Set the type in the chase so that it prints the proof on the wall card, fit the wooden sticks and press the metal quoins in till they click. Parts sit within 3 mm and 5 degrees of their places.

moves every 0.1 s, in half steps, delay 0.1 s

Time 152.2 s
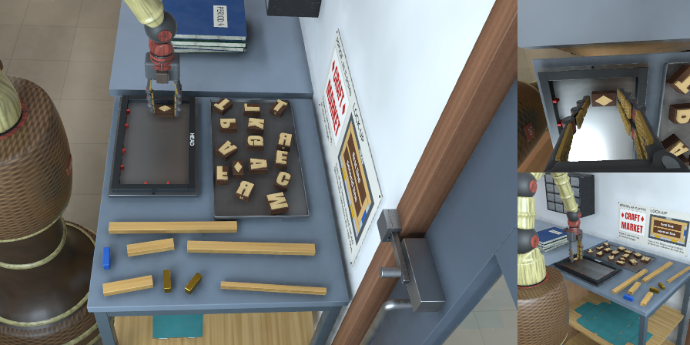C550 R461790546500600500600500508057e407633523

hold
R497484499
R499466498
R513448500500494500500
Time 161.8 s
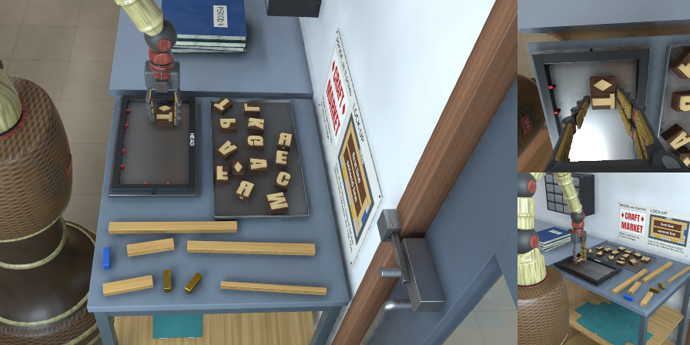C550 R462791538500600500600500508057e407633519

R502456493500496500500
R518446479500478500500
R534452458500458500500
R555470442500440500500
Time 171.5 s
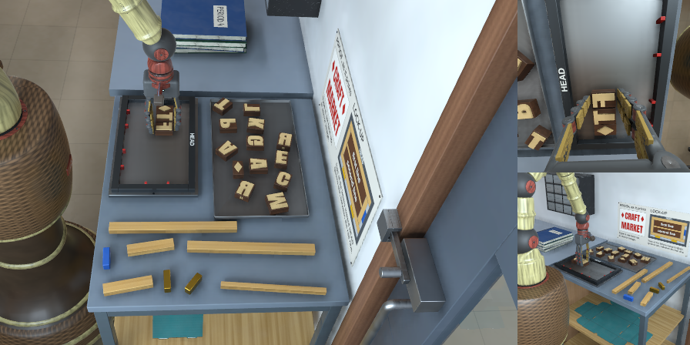C550 R462790529500600500400500492057e406632514

R518448491500488500500
R556452480500464500500
R595468468500442500500
R620486461500428500500
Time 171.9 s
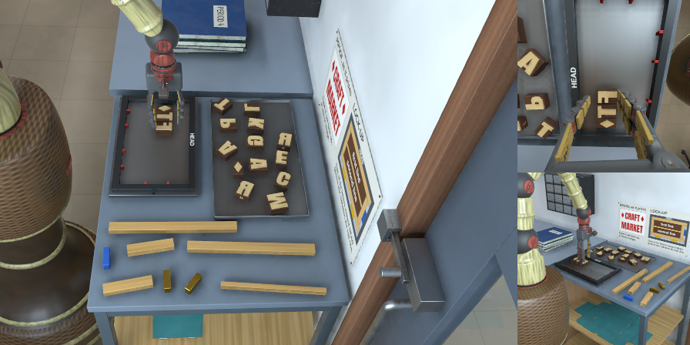C550 R467782527501600500402500481057e404629513

R624496460500426500500
R614500461500434500500
R595502468499452498500
R575504473499472496500
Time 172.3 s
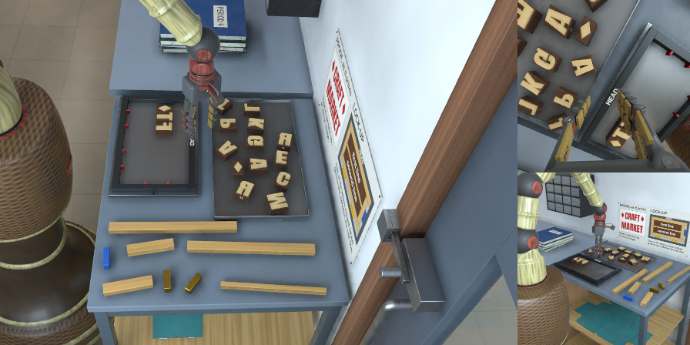C550 R492781519499600501423499436057e418636509

R555506480499488496500
R534504488
R519502493
R509500495
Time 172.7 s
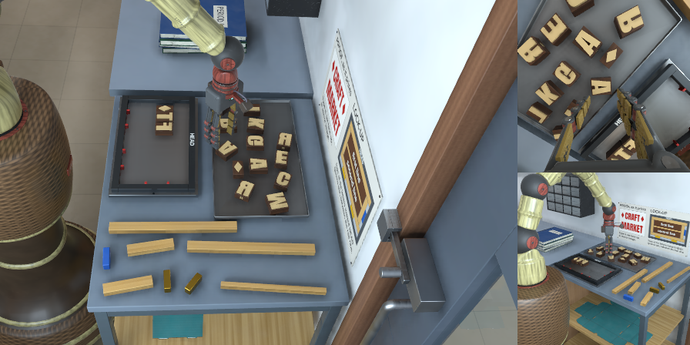C550 R505783515499600500432500427057e427642508

hold
Re518502502
hold
hold
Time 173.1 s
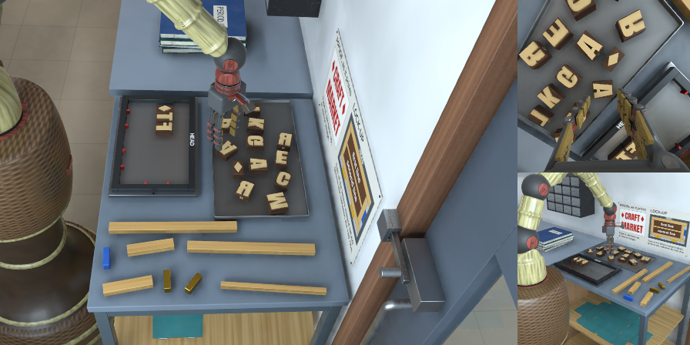C550 R506783515500600500432500427057e427643508

hold
R506506494500496500500
R513516489500494500500
R511526490
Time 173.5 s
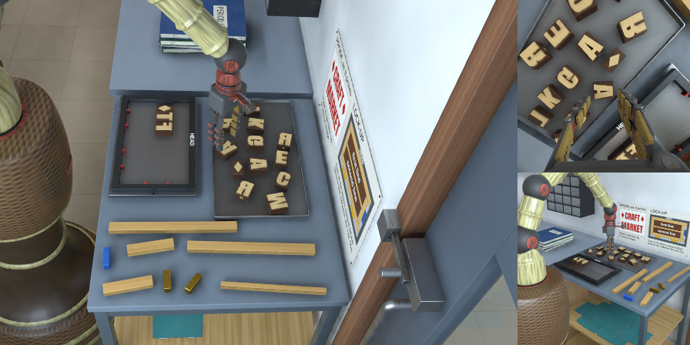C550 R507784514500600500433500426057e428643508

R506528494
R499526496
R497520497
R499510498
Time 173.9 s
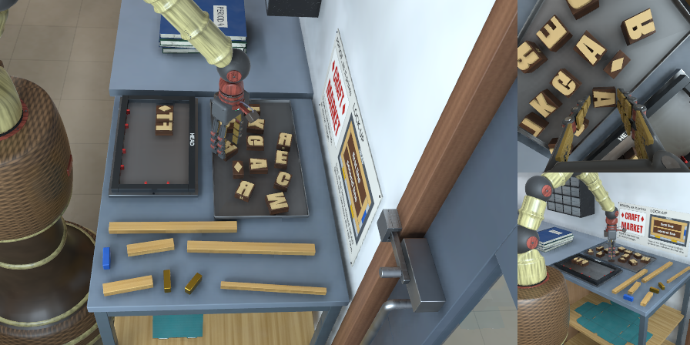C550 R508791513500600500434500425057e432647507

hold
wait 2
R497496497500500500483
hold
hold
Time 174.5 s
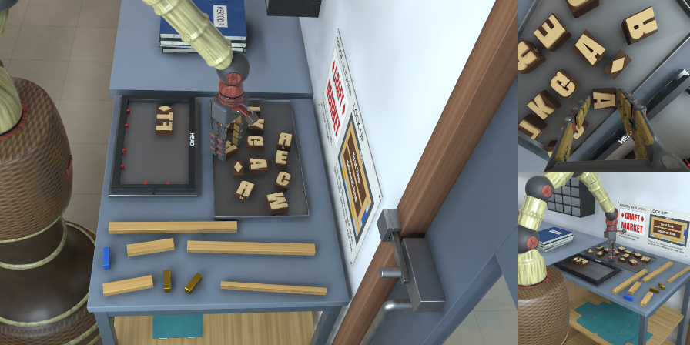C550 R508792513500600500434500425057e433648507

hold
hold
hold
hold
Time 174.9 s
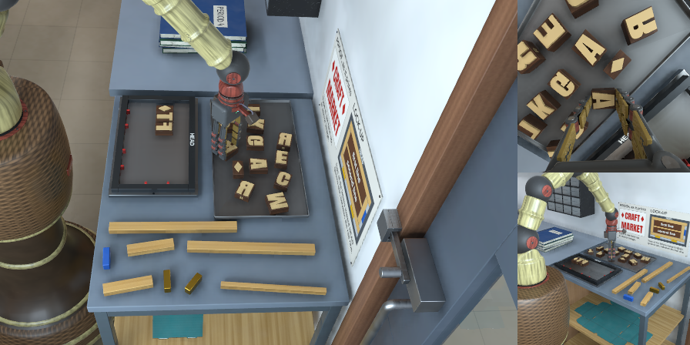C550 R508792513500600500434500425049e433648507

hold
R497486499
R497464499
R494444500502512499500
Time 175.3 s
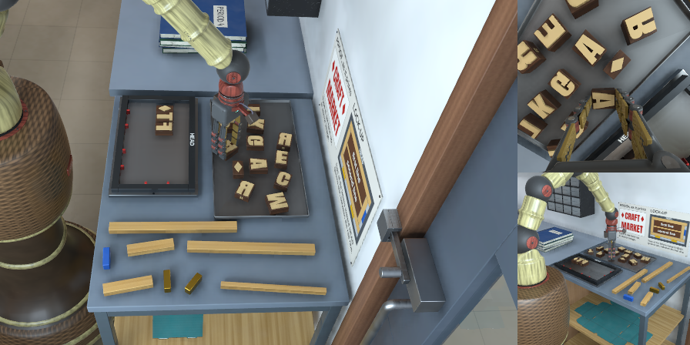C550 R508789513500600500434500425049e431646507

R487434500500536500500
R478446499500560500500
R477466500500574500500
R473488501501580502500
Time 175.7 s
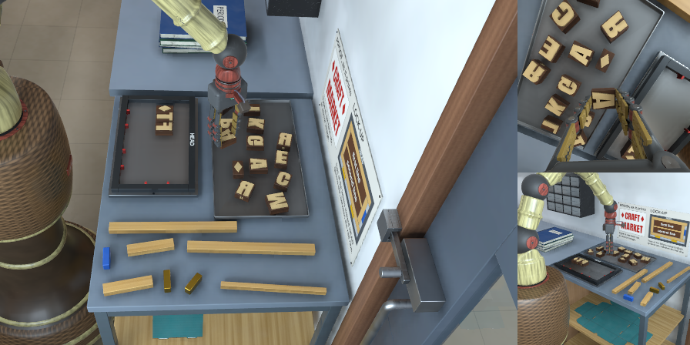C550 R505779514501600500414501448049e426641507

R475496501501582502500
R475498501500582500500
R473496501500582500500
R471496502500582500500
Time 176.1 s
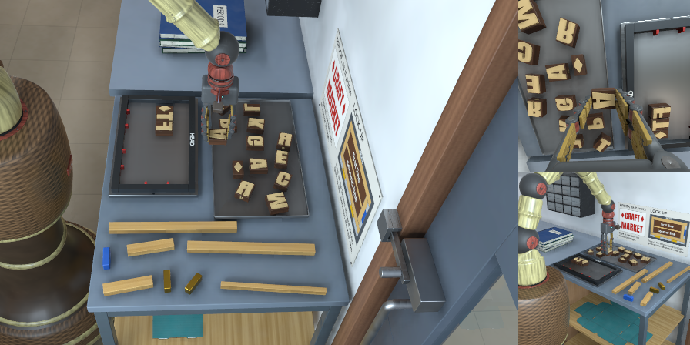C550 R500779514500600500401500512049e422638507

R470496500500582500500
R472498499500582500500
R475496501500582500500
R475496501500582500500
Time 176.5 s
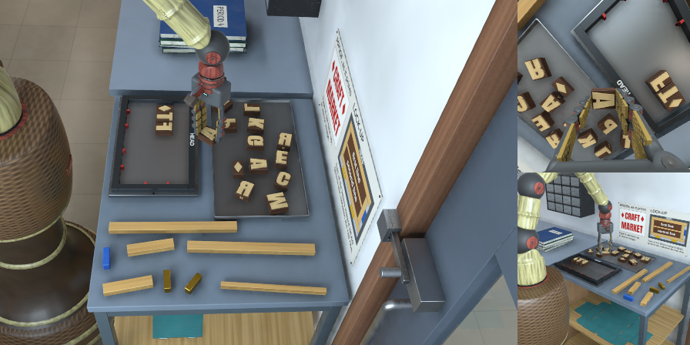C550 R495779515500600499419500559049e419636508

R473498501501584502500
R470498500503584501500
R473496501502582499500
R472496499500582500500
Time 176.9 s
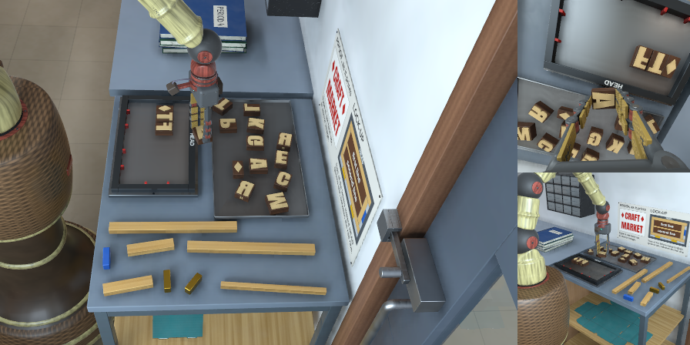C550 R490779515500600500467500594049e416634508

R473496501500582500500
R473496501500584500500
R472498499500584500500
R474496499500582500500
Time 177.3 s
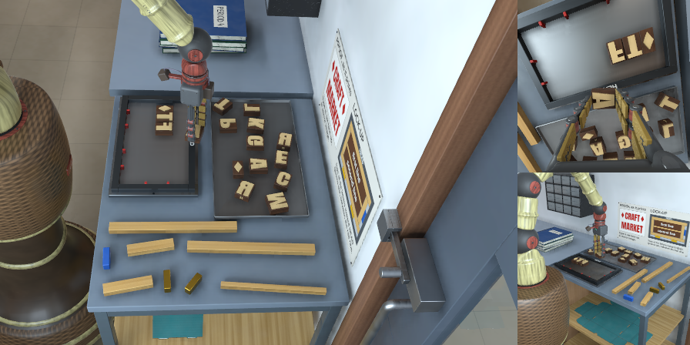C550 R485779516500600500525500597049e413632508

R473496501500582500500
R473496501500582500500
R473496501500582500500
R467498501503582501500
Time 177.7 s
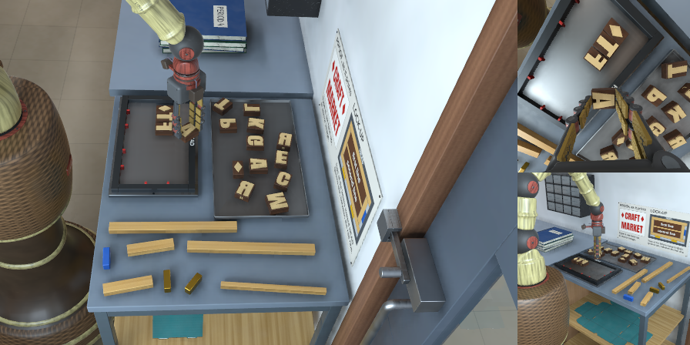C550 R479779516500600499575500566049e409631508

R460500502502584499500
R452504502500572500500
R444506503500552500500
R448506504500532500500
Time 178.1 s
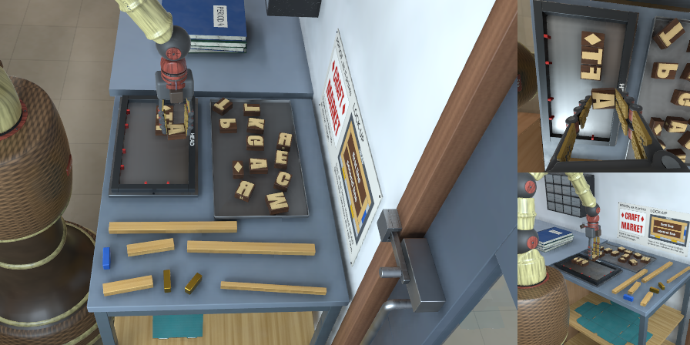C550 R471780517500600500598500518049e405629508

R461504504
R477502500501504502500
R489500500
R495498498
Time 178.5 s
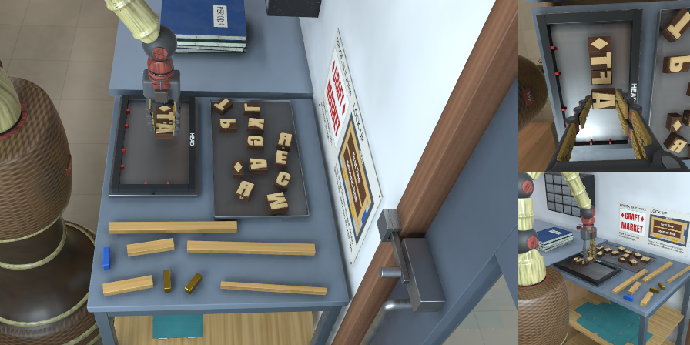C550 R464781518500600500600500508049e401627509

hold
hold
hold
hold
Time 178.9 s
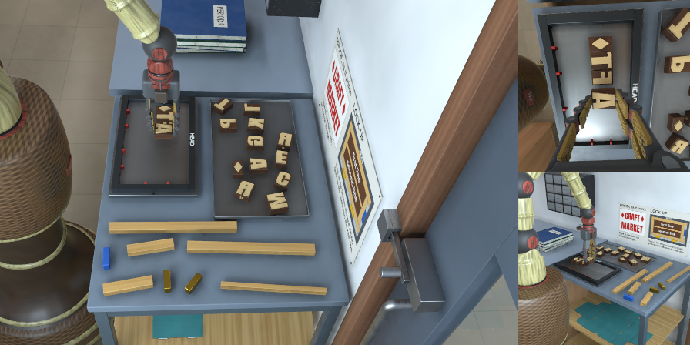C550 R464781518499600500600501508049e401627508

hold
R497512499
R497526499
R496534499
R496530501
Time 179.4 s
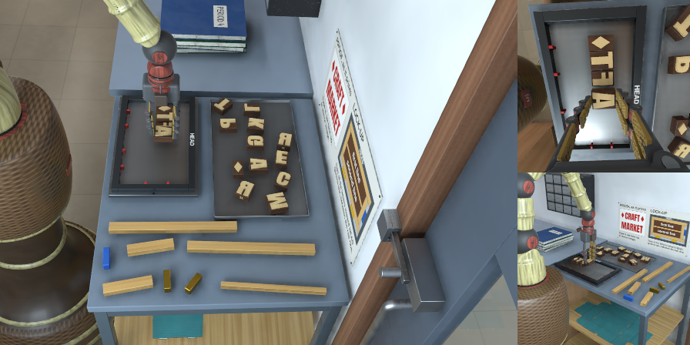C550 R464785518499600500600501508049e403629509

R495522504
R494516502
hold
hold
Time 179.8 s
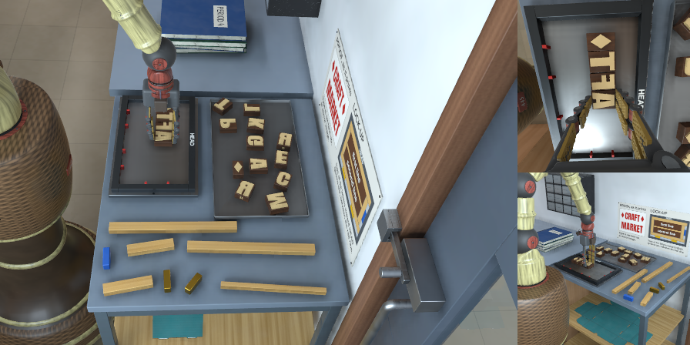C550 R463790519500600500600500508049e407632510

hold
R497502499500500500510
R497502499500500500508
hold
hold
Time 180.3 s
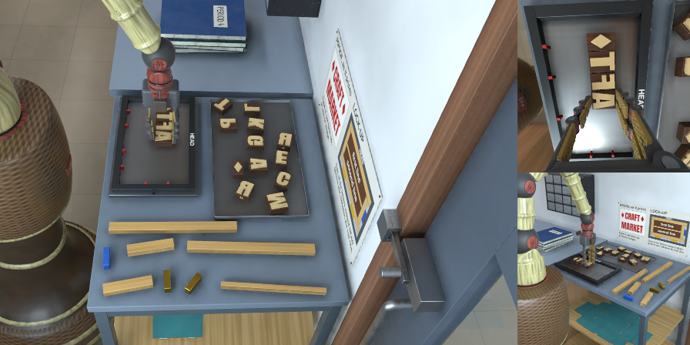C550 R463790519500600500600500508049e407632510

hold
hold
R497484499
R497464499
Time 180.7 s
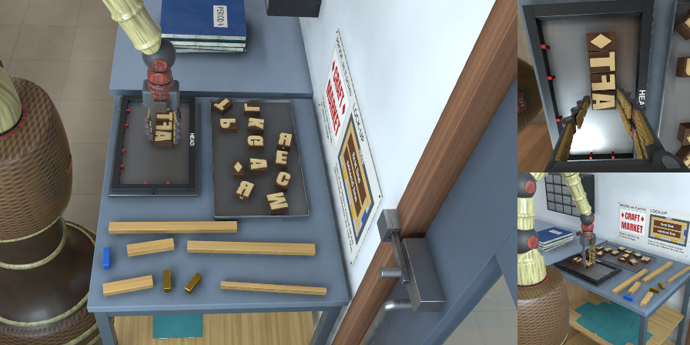C550 R463790519500600500600500508057e407632510

R513448500500494500500
R539440501500482500500
R573452501500466500500
R606474504500450500500
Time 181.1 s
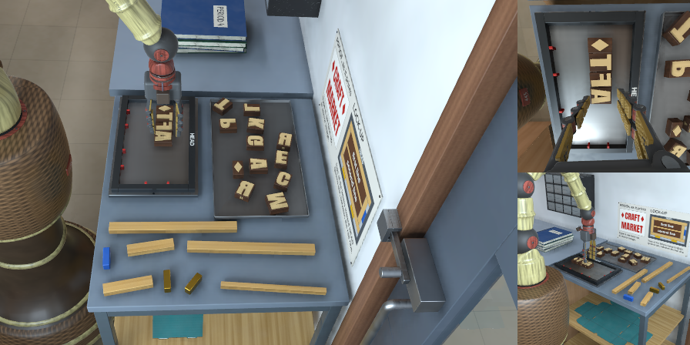C550 R468780519500600500599500516057e404628509

R622494507500442500500
R628498507500440500500
R625496506500440500500
R624494506499438498500
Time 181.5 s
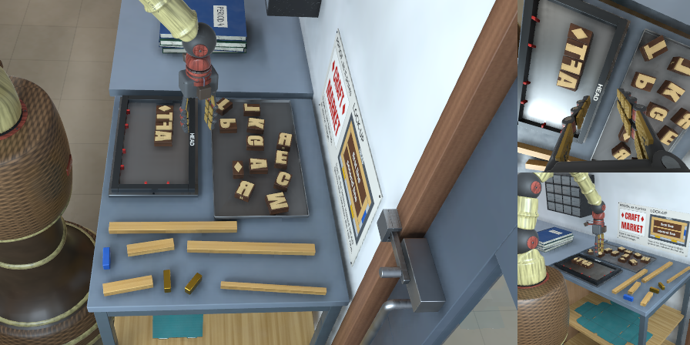C550 R490779521499600500587501550057e416635510

R624494506501438497500
R625496506501440497500
R625498506501440497500
R625498506501440497500
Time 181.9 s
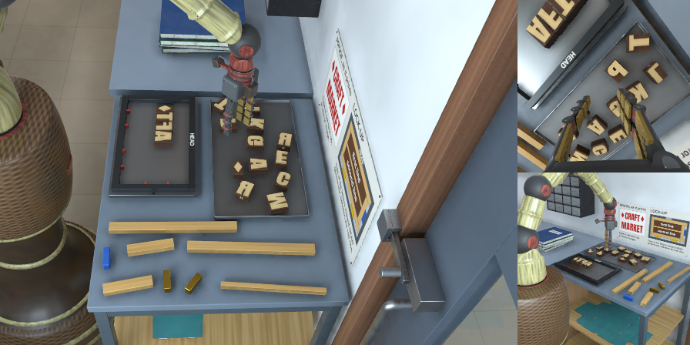C550 R516778523498600500557501582057e432646511

R617500507501448496500
R604506505501460496500
R582512504501474496500
R565516502501486497500
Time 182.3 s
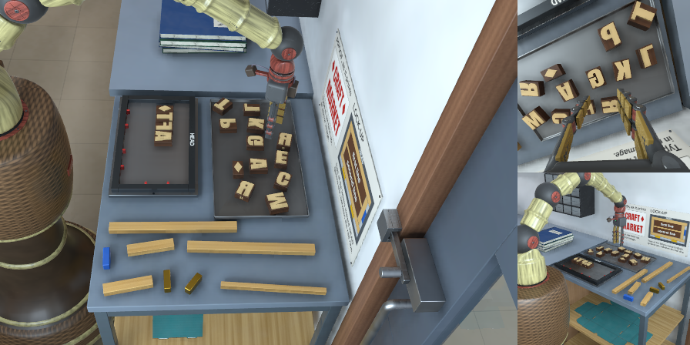C550 R543780525499600500521500598057e449666513

R543516501
R526510501
R513504500
R506498500
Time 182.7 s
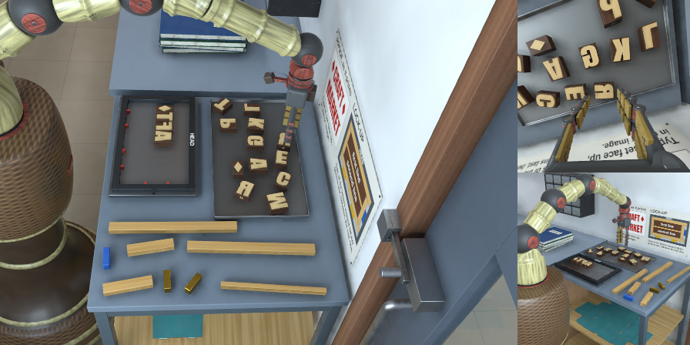C550 R552784525499600500517500599057e454673513

R499498498499500498500
R499498498
hold
hold
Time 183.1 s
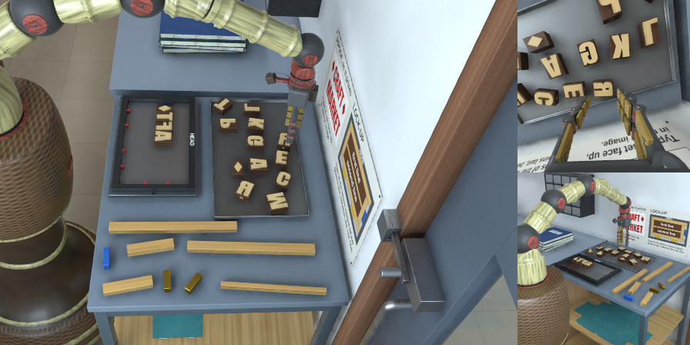C550 R553784525500600500517500599057e454674513

hold
R485504499
R475514501500498500500
R477524500
